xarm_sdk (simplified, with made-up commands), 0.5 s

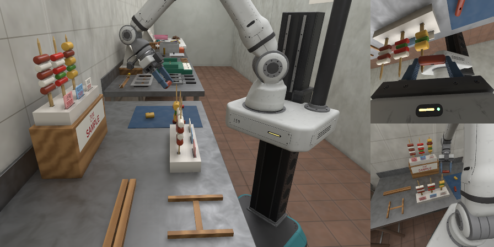R 316 -285 220, -35 53 -77, -84 -54 1, 59. Base. Camera 908 454 451, -63 -67 -39, -73 68 1
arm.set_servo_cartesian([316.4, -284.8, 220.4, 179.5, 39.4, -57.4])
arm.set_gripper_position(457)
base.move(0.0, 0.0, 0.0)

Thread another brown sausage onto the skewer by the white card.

arm.set_servo_cartesian([343.7, -253.3, 258.7, 179.3, 39.9, -41.0])
arm.set_gripper_position(410)
base.move(-0.1, 0.0, 0.0)
